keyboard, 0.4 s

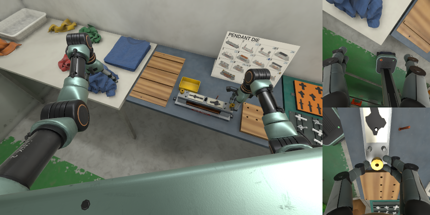R 404 690 412, 0 100 0, 33 0 94, 29, tips 0 -24 145, 12 23 147, -12 23 147. L -319 588 497, 0 100 0, 99 0 14, 126, tips 0 75 145, 12 -74 147, -12 -74 147. Base. Camera 807, 0 87 50, 100 0 0

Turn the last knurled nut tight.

R> d1 f1 q45
